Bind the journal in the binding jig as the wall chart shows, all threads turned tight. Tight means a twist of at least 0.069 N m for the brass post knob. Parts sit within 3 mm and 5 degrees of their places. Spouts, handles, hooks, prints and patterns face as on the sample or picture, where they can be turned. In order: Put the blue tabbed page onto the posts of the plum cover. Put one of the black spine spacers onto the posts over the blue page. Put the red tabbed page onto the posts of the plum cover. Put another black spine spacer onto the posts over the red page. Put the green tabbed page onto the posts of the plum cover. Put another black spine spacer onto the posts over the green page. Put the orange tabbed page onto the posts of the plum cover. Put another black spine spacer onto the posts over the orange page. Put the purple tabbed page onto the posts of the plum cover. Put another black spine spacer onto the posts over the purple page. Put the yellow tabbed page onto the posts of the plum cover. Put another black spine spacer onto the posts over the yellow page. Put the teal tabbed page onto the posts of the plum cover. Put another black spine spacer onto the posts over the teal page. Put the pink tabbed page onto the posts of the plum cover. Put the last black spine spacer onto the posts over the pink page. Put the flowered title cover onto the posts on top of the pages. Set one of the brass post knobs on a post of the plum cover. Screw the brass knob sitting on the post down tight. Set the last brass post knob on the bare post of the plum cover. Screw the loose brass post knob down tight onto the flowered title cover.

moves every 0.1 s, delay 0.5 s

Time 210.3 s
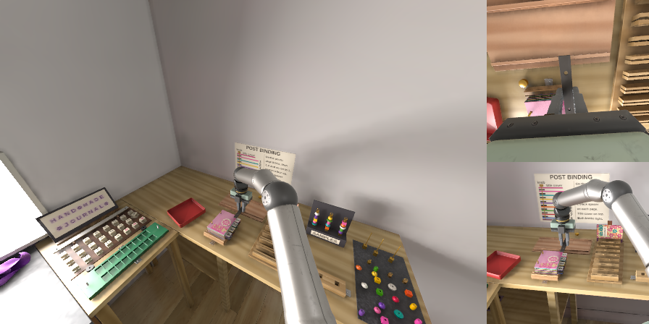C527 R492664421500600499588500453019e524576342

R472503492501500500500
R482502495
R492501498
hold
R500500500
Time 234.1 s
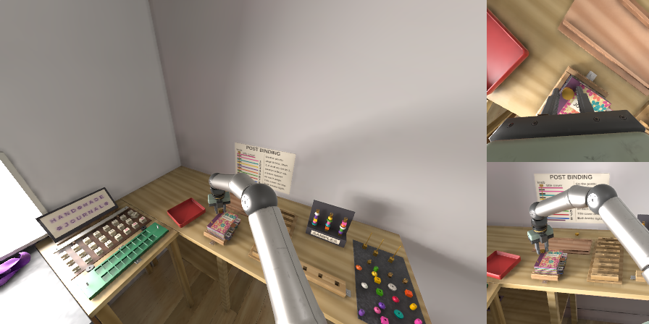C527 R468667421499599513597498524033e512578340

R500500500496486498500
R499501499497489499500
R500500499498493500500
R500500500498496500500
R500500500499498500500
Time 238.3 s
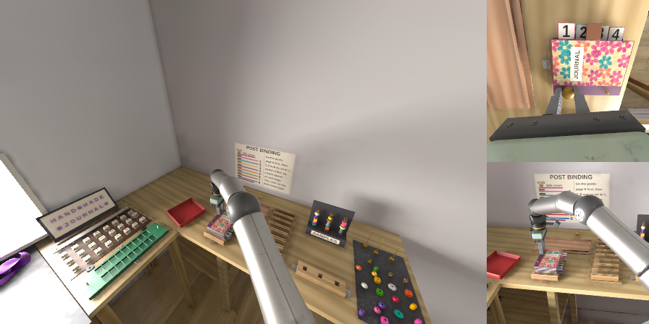C527 R468667421500600500463500407023e500584340

R501500500500447500500
R500500500500447500500
R500500500500447500500
R500500500500447500500
R500500500500448500500
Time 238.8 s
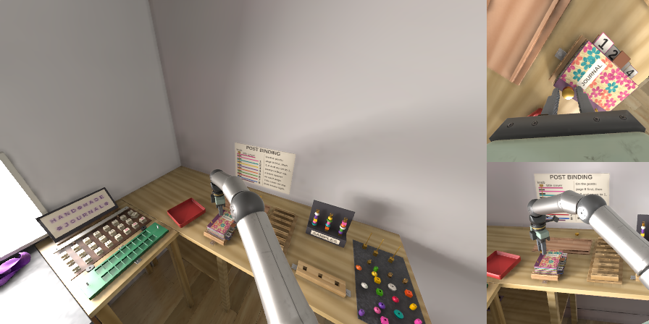C527 R468667421500600500544500410033e506585342

R500500500500448500500
R500500500500447500500
R500500500500447500500
R501500500500447500500
R500500500500447500500
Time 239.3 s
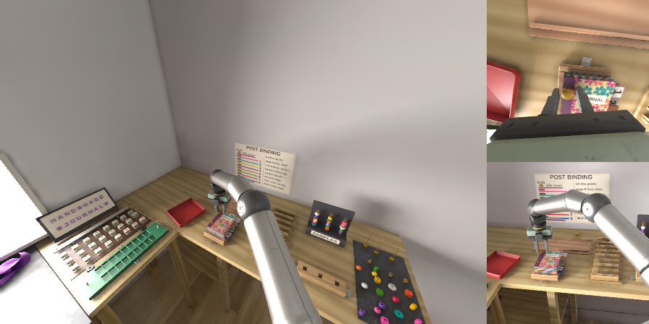C527 R468667421500600500600500490033e510586343

R500500500500447500500e509506505
R500500500500447500500
R500500500500447500500
R499501500500448500500
R500501500500447500500
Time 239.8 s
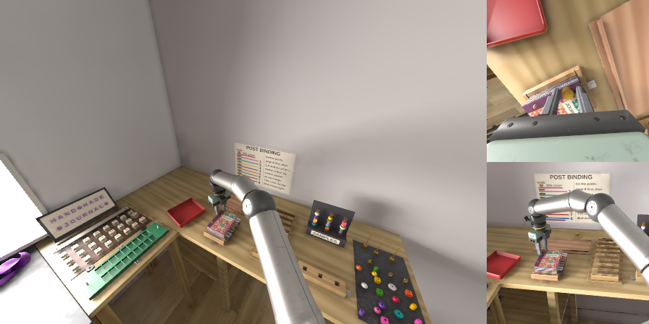C527 R468667421500600500561500579033e514587345

R501500500500447500500
R500500500500447500500
R500500500500447500500
R500500500500448500500e508507503
R500500500500448500500
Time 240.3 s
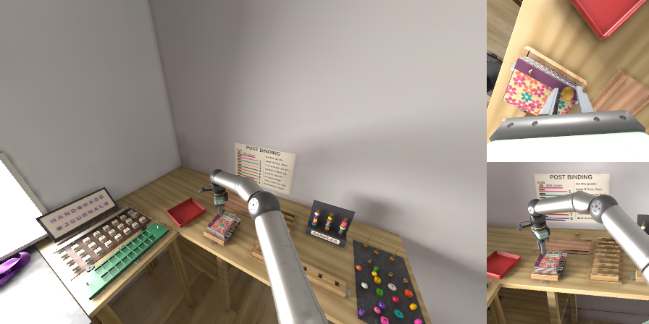C527 R468667421500600500456500590033e518590347

R500500500500454500486
R500500500500491500500
R500500500500532500500
R500500500500550500500
R500500500501553500500
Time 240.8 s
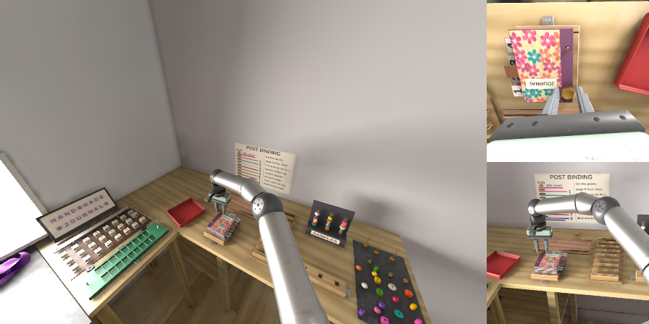C527 R468667421500600500402500521033e521593349

R500500500500553500500
R500500500500553500500
R500500500500553500500e496497499
R500500500500553500500
R500500500500553500500
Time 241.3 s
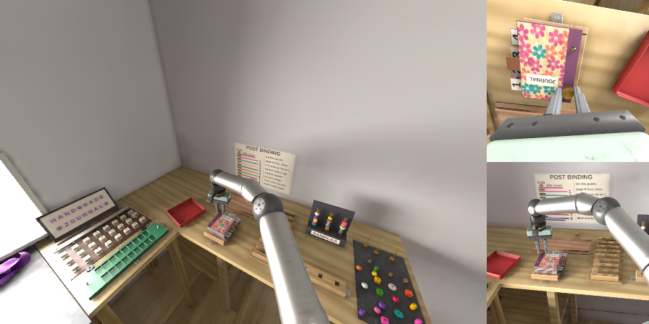C527 R469667421500600500416500554023e519591348

R500500500500553500500
R500500500500553500500
R500500500500553499500
R500500500500553500500
R500500501500553500500
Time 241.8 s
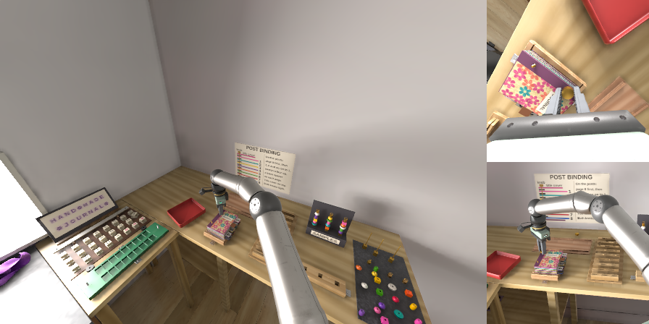C527 R468667421500600500491500600023e516589346

R500500501500553500500
R500500500500553500500e495498498
R500500500500552500500
R500500500500552500500
R500500500500553500500
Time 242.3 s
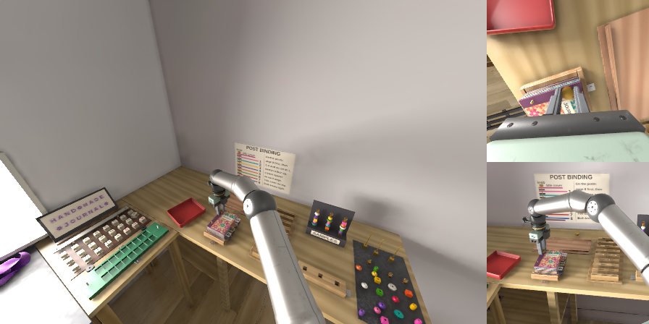C527 R469667421500600500580500560023e512587344

R500500500500553500500
R500500500500553500500
R500500500500553500500
R500500500500553500500
R500500500500553500500
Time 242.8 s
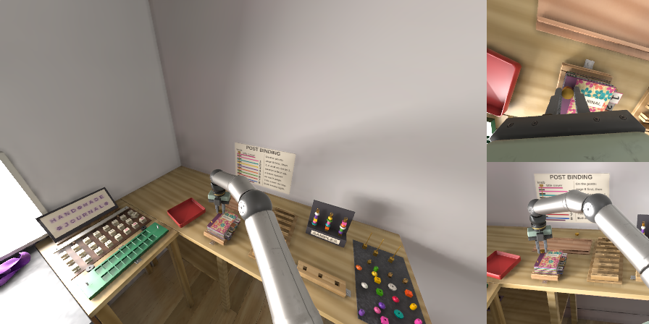C527 R468667421500600500594500465023e508585343

R500500500500553499500
R501500500500549499500
R500500500500530500500e499500499
R500500500500511500500
hold
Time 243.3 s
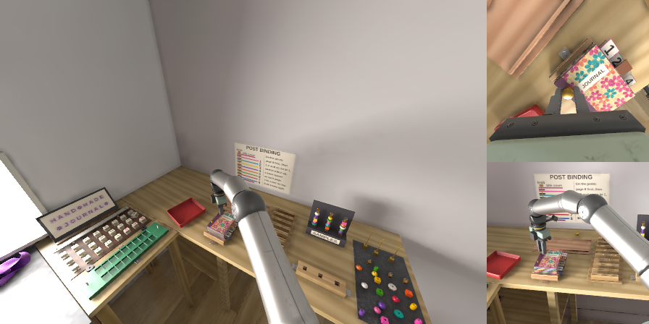C527 R468667421500600500519500402023e503584340

hold
R500500500500476500510
R500500500500453500500
R501500500500446500500
R500500500500446500500
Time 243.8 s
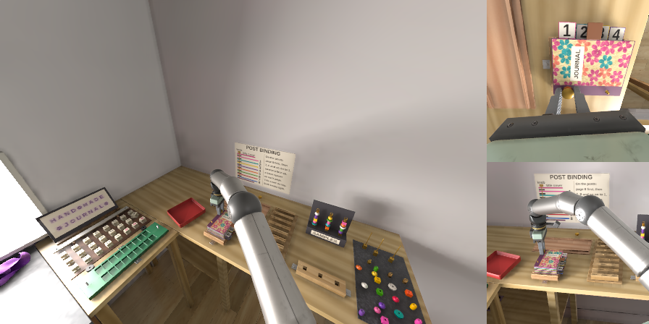C527 R469667421500600500462500407023e501585340

R500500500500445500500
R500500500499445500500
R500500500499445500500
R500500500500445500500
R500500500500446500500
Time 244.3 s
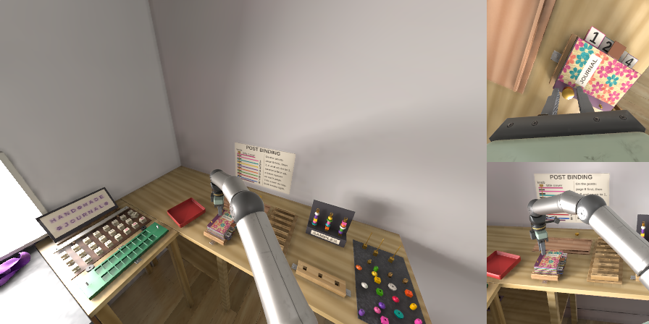C527 R469667421500600500537500407033e504584341

R500500500500446500500
R500500500500445500500e511503505
R501500500500445500500
R500501500500446500500
R499500499500446500500
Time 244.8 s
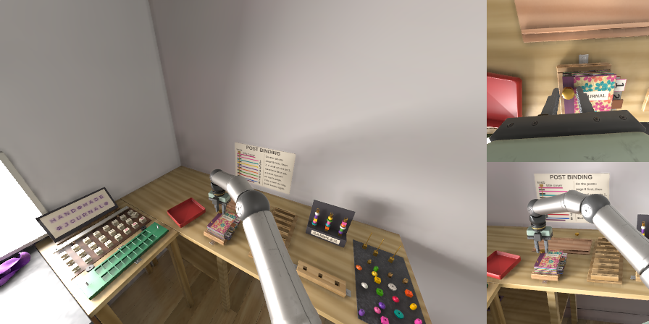C527 R469667421500600500597500476033e509586343

R500499500500445500500
R500500501500445500500
R500501500500446500500
R501500500500446500500
R500500500500445500500
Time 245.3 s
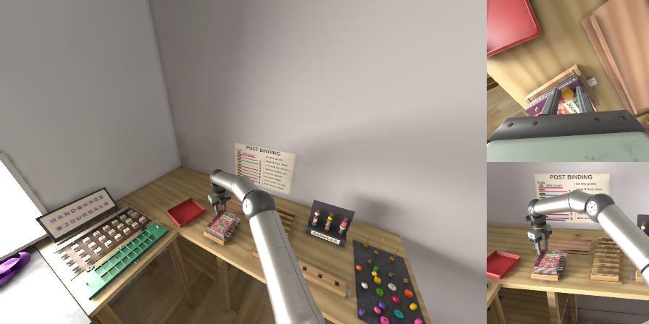C527 R468667421500600500570500571033e514587345

R499500500500445500500
R500500500500445500500e509507504
R500500500500445500500
R500501500500446500500
R499500500500453500486
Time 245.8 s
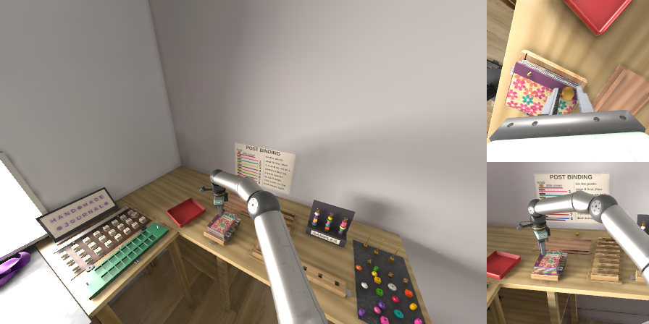C527 R468667421500600500473500596033e517590347

R500500500500492500500
R501500500500533500500
R500500500500551500500
R500500500500555500500
R500500500500555500496
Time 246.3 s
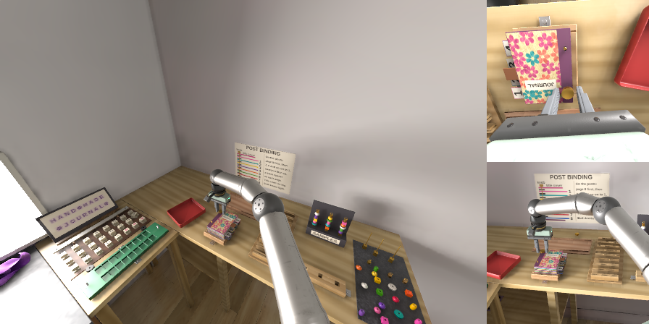C527 R468667421500600500404500526033e520593349

R500500500500555500500e496497498
R500500500500555500500
R500500500500555500500
R500500500500554500500
R500500500499555500500
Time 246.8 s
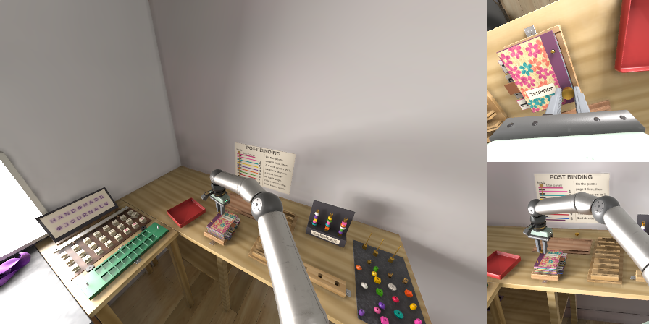C527 R468667421500600500441500581023e518590347

R500500500499555500500
R500500500500555500500
R500500500500555500500
R500500500500554500500
R500500500500554500500e494498499
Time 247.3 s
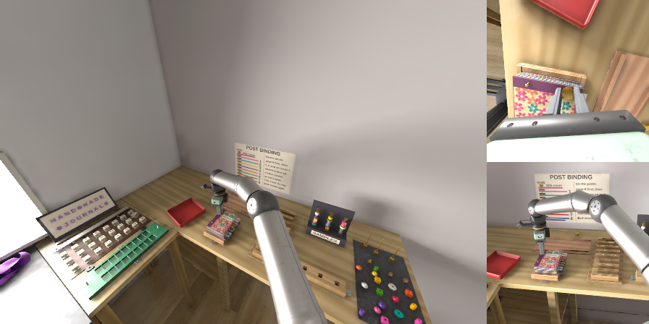C527 R468667421500600500550500587023e514588346

R500500499500555500500
R500500499500555500500
R500500500500555500500
R500500500500555500500
R500500500500555500500
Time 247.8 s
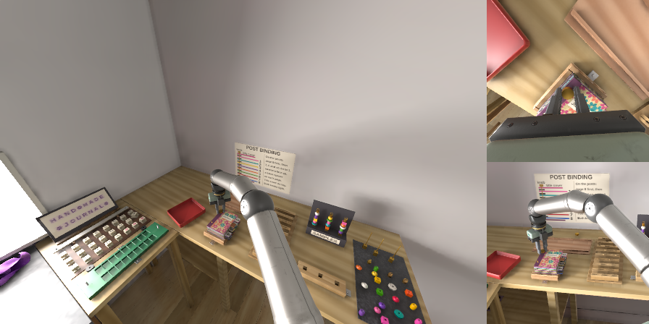C527 R469667421500600500600500501023e510586344

R500500500500554500500
R500500500500554500500
R500500500500555500500
R500500500500551500500
R500500500500531500500
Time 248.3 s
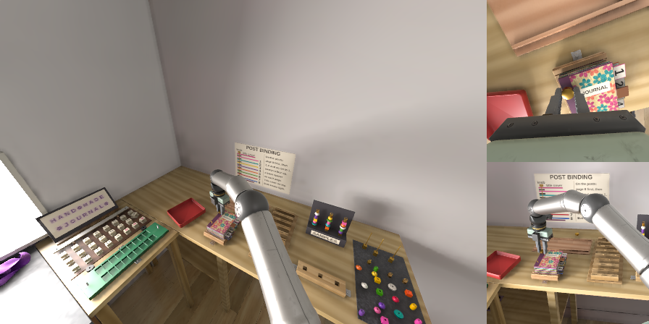C527 R469667421500600500559500419023e505585341

R500500500500511500500
hold
hold
R500500500500476500510e507501504
R500500500500453500500
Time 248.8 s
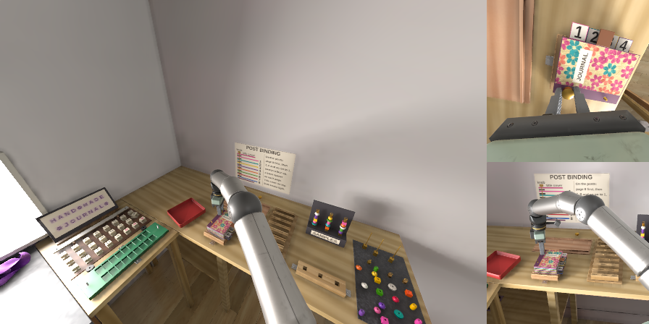C527 R469667421500600500466500406023e501584339

R501500501500446500500
R500500500500446500500
R500500500500445500500
R500500500500445500500
R500500500500445500500
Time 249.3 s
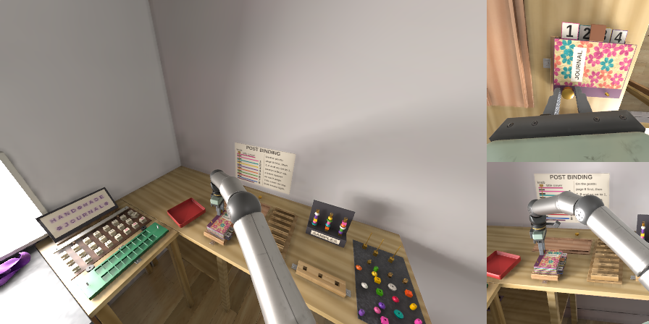C527 R468667421500600500486500401033e503584340

R500500500500445500500
R500500500500445500500
R500500500500446500500
R500500500500446500500e510504505
R500500500500445500500
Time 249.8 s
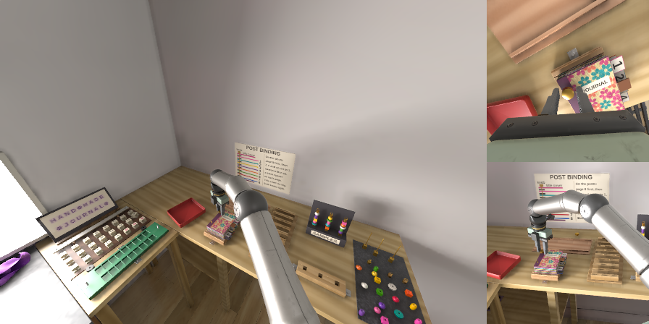C527 R469667421500600500579500438033e507585342

R501500500500445500500
R500500500500445500500
R500500500500446500500
R500500500500446500500
R500500500500445500500
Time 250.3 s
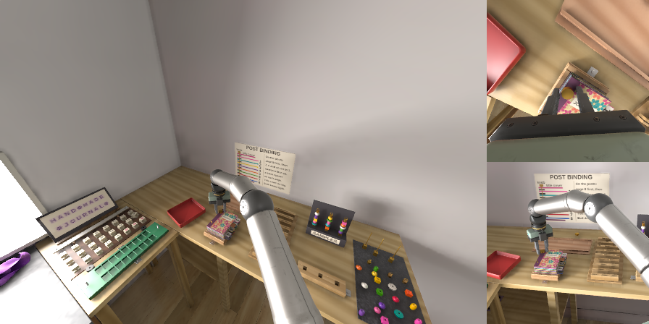C527 R469667421500600500589500547033e512587345

R500501500500445500500
R499501500500445500500e508506503
R500500500500445500500
R501500500500445500500
R500500500500446500500
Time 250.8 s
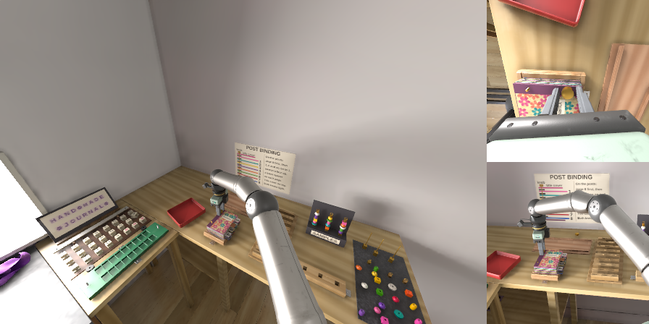C527 R469667421500600500515500599033e516589346

R500500500501446500500
R500500500500453500486
R499500500500491500500
R499500500500533500500e499499499
R500500500500552501500
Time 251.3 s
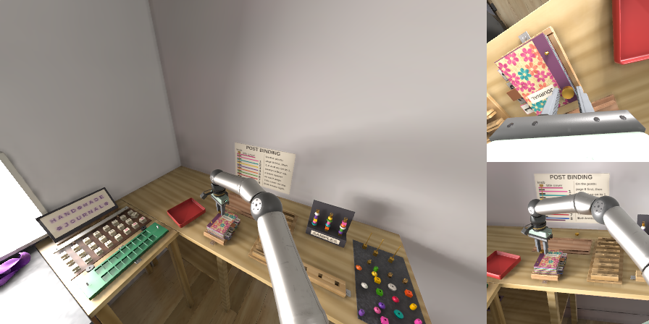C527 R469667421500600499421501562033e519592348

R500500500500555500500
R500500500500555500500
R499500500500555500500
R500500500500555500500
R500500500500554500500
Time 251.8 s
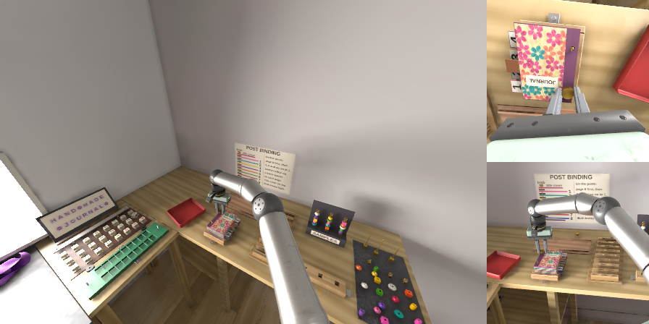C527 R468667421500600500419500559023e520592348

R500500500500555500500
R500500500500555499500e494498498
R500500500500555500500
R500500500500555500500
R500500500500554500500
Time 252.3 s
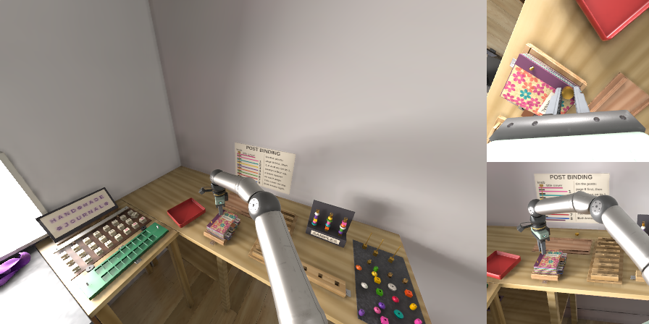C527 R468667421500600500500500600023e516589346

R500500500500554500500
R500500500500555500500
R500500500500555500500
R500500500500555500500
R500500500500555500500
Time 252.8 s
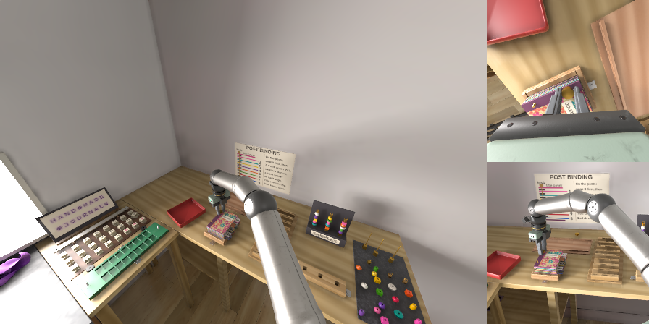C527 R468667421500600500587500550023e512587344

R500500500500555500500
R500500500500554500500
R500500500500554500500e494500498
R500500500500555500500
R501500500500555500500
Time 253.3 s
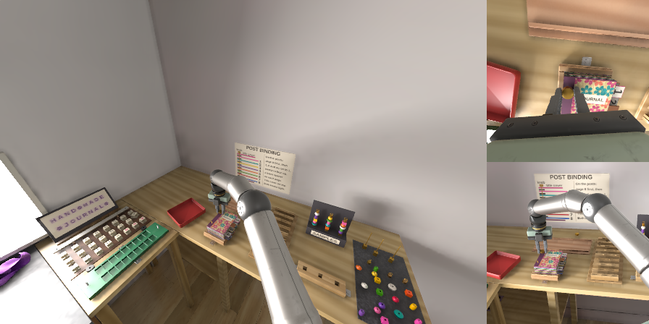C527 R468667421500600500581500441023e507585342

R500500500500551500500
R500500500500531500500
R500500500500511500500
hold
hold
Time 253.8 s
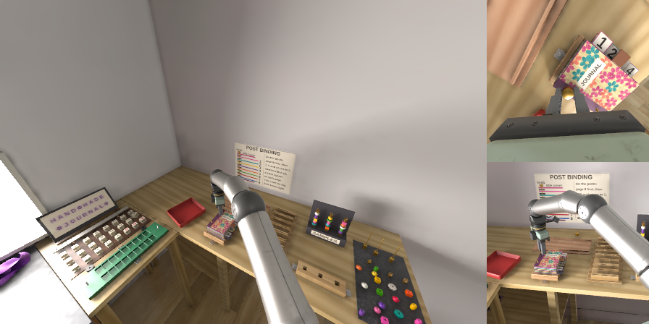C527 R468667421500600500500500400023e503584340

R500500500500476500510
R500500500500453500500
R500500500500446500500
R500500500500446500500
R500500500500445500500
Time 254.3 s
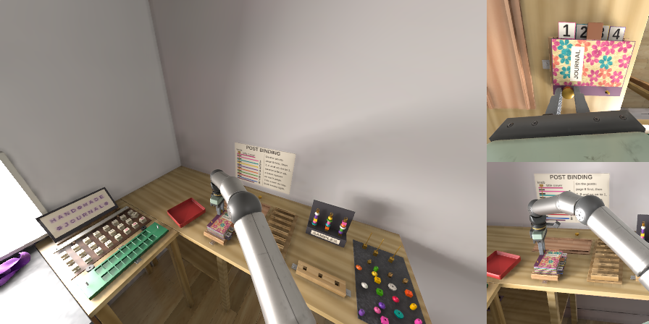C527 R468667421500600500462500407023e501584340

R500500500500445500500
R500500500500445500500
R500500500500446500500e511503505
R500500500500446500500
R500500500500445500500
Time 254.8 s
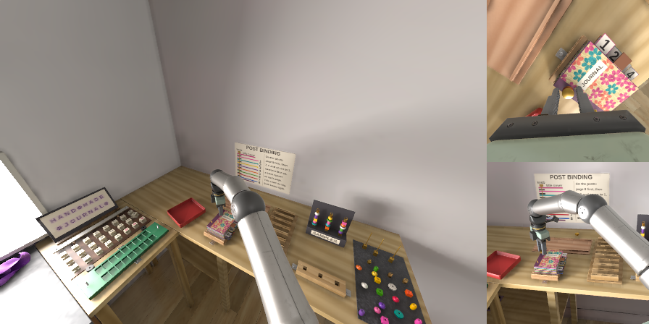C527 R469667421500600500546500411033e505585342

R500500500500445500500
R500500500500445500500
R500501500500446500500
R500501499500446500500
R500500500500445500500
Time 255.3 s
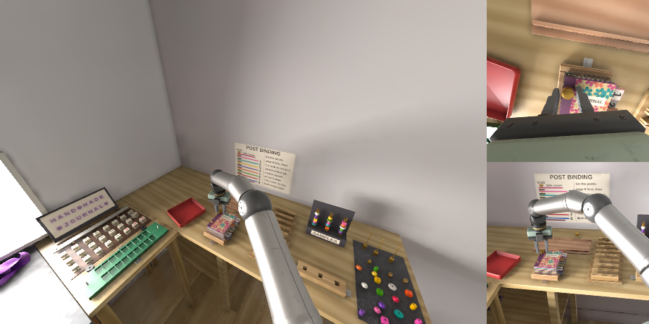C527 R468667421500600500600500507033e511586344

R500499500500445500500
R500500500500445500500e509505504
R500500500500445500500
R500501500500445500500
R500500500500446500500
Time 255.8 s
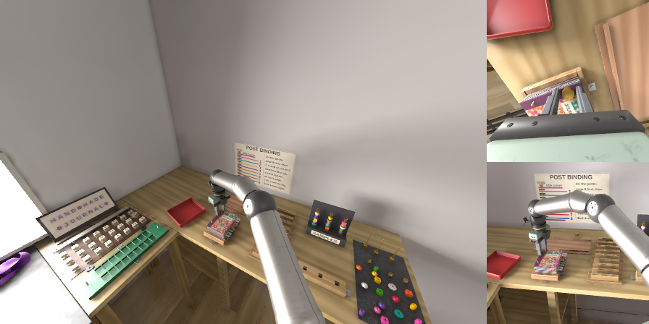C527 R468667421500600500544500590033e514588346

R501500500500446500500
R500500500501445500500
R500500500501445500500e508505504
R500500500500453500486
R500501500500492500500
